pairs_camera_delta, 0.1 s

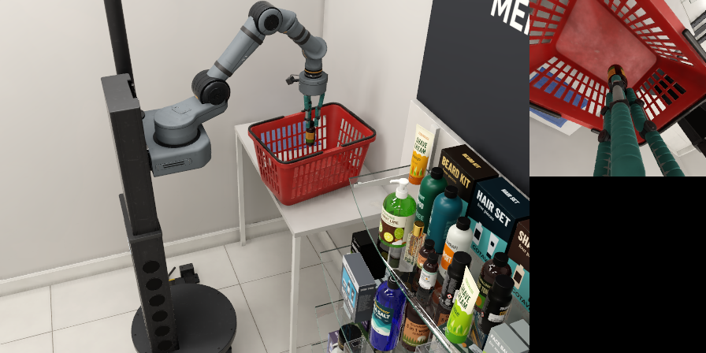R 175 -204 2163, 1 80 59, 31 56 -77, 23. Base. Camera 1399, -1 -80 -59

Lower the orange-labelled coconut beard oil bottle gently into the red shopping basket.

position x=+4 y=+37 z=+38 rotation rx=+0.4 ry=+0.2 rz=-0.4 grip=-10 | base forward=+0 left=+0 turn_left=+0.0
